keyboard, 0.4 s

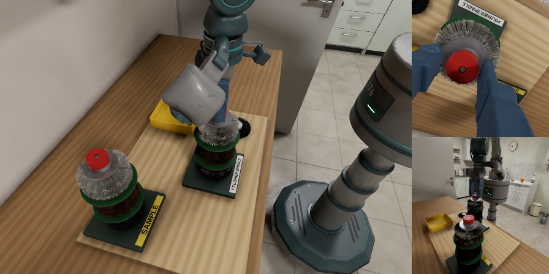R 30 341 376, 0 100 -1, -14 -1 -99, 46. Camera 1443, 1 74 67, 100 -1 0

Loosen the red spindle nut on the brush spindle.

> a14 w10 e48
